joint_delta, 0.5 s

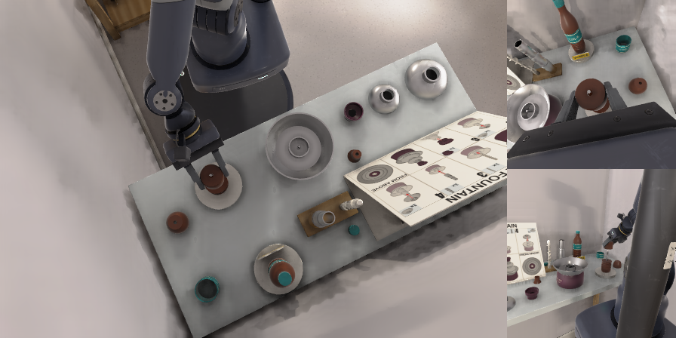R joints 34 9 120 64 34 84, 434 -118 1043, 68 14 -72, 21 -98 0, 49. Torso joints 520. Camera 567 -68 1871, -15 5 -99, 30 95 0

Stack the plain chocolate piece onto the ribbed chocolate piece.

R501625543765462189490
